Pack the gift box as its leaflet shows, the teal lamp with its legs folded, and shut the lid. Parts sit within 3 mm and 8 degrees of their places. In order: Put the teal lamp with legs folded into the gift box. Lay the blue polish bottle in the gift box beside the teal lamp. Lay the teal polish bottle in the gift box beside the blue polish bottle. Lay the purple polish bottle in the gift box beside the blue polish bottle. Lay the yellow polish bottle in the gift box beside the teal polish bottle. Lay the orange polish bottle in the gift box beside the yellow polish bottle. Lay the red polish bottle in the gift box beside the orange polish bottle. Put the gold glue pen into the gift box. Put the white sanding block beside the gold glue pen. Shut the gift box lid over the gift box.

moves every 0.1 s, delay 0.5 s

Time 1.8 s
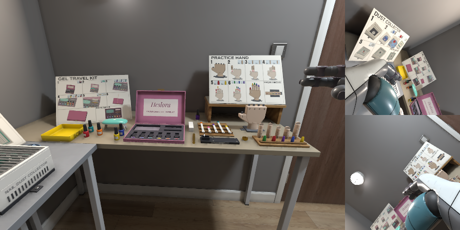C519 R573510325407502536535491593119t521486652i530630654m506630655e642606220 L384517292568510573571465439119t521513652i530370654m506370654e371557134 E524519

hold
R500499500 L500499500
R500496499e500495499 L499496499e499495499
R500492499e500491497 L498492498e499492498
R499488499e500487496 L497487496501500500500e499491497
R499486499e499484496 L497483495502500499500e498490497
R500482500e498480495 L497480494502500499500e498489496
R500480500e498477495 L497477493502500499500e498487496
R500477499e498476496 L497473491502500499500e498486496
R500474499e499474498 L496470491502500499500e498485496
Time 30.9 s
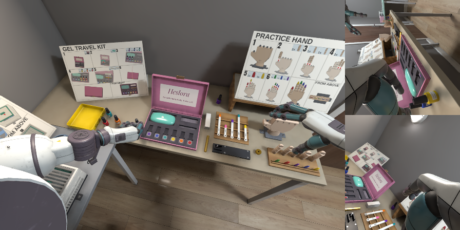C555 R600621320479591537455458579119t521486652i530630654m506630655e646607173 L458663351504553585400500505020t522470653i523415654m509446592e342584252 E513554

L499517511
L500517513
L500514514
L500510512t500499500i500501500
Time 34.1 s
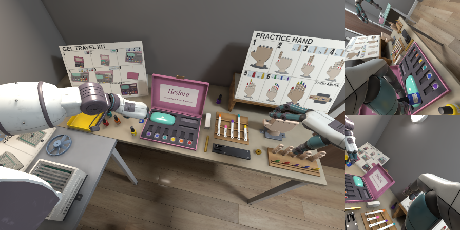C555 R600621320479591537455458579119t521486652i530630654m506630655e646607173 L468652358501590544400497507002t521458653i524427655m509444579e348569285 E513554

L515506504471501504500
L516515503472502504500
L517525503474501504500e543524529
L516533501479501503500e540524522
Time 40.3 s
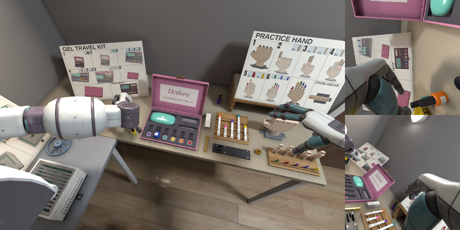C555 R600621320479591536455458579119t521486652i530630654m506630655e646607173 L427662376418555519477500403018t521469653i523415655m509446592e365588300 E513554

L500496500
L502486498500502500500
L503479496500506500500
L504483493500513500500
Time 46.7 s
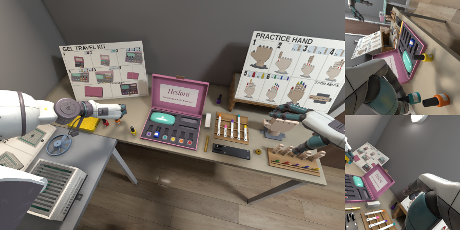C555 R600621320479591537455458579119t521486652i530630654m506630655e646607173 L438659371505566575400500507001t521457653i524426654m509444579e340553276 E513554

L502494499
L503495500497500501500e503488508
L505498498495500501500e505490511
L506498499495500501500e506488513
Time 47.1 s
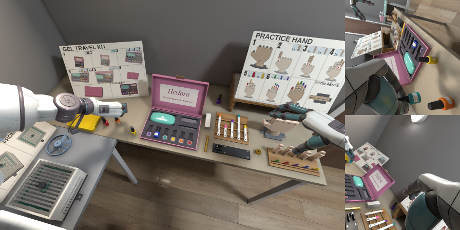C555 R600621320479591537455458579119t521486652i530630654m506630655e646607173 L441655371505570572400499507001t521457653i524426654m509444579e341547280 E513554

L505499499495500501500
L506497500496500500500
L506498499496500500500e505492510
L506498498495500501500e504494508
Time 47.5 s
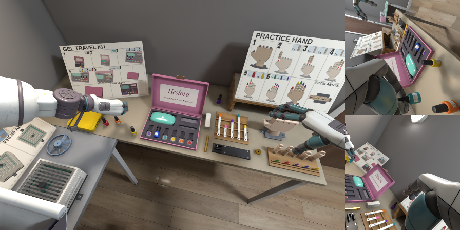C555 R600621321479591537455458579119t521486652i530630654m506630655e646607173 L442654371504573568400499508001t521457653i524426654m509444579e342542284 E513554

L506497499496500501500e504495507
L507496499495500501500e504495507
L507499498495500501500e504497507
L507499498495501500500e504497507
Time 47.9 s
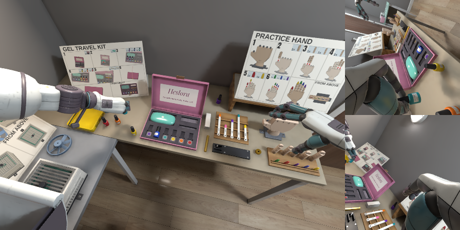C555 R600621321479591537455458579119t521486652i530630654m506630655e646607173 L444653370504577564400499508001t521457653i524426654m509444579e344538288 E513554

L507497499496501500500e504495507
L507498498495500501500e504493508
L512497497492500501500e510489516
L518497496488500501500e516490523
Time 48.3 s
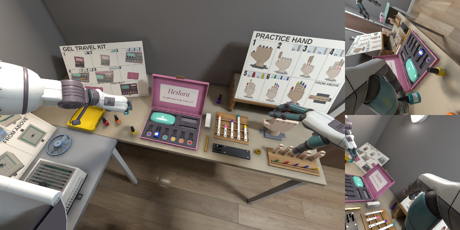C555 R600621321479591537455458579119t521486652i530630654m506630655e646607173 L447652369503581559400498508001t521457653i524426654m509444579e346536291 E513554

L522496496485501502500e516494523
L525497495483501502500e516501523
L531499493479501502500e520511528
L537499492474501503500e526520533
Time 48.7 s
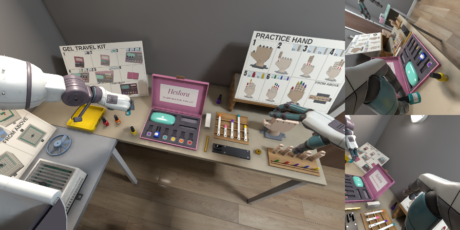C555 R600621320479591537455458579119t521486652i530630654m506630655e646607173 L450651368503585552400498509001t521457653i524426654m509444579e348534294 E513554

L541499492472501503500e531523536
L542501492472501503500
L542508491472501503500
L541511492473501503500
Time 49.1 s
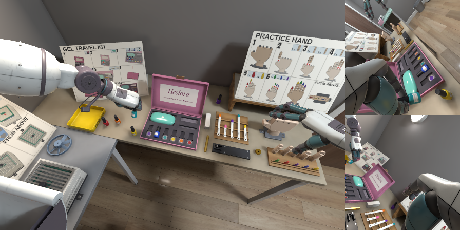C555 R600621321479591536455458579119t521486652i530630654m506630655e646607173 L459651365501595532401498510001t521457653i524426654m509444579e354532303 E513554

L536521493475501503500e551526536
L530530494478501503500e549531529
L521535495483501502500e540533520
L514535497488501501500
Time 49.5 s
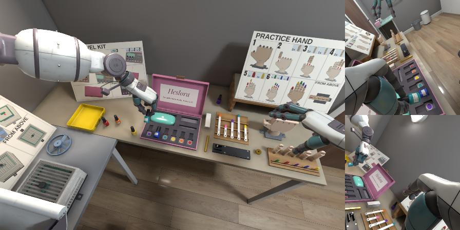C555 R600621320479591536455458579119t521486652i530630654m506630655e646607173 L479652359496599486401498513001t521457653i524426654m509444579e372542324 E513554

L509531498492500501500t503489497e521532505
L507524498494500501500e514530500
L503514499
hold
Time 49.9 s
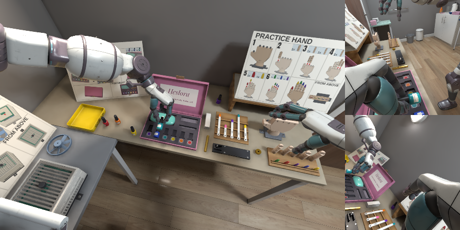C555 R600621321479591536455458579119t521486652i530630654m506630655e646607173 L492663355492589454401499516001t521457653i524426654m509444579e392555337 E513554

hold
hold
L500504498500502500500
L501507497500504500500
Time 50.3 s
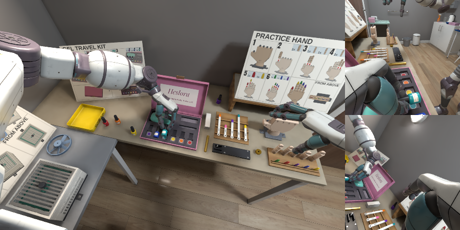C555 R600621320479591536455458579119t521486652i530630654m506630655e646607173 L495673354491583445401500516001t522457653i524426654m509444579e400567338 E513554

L501508497
L501506498
L500504499
L499502499
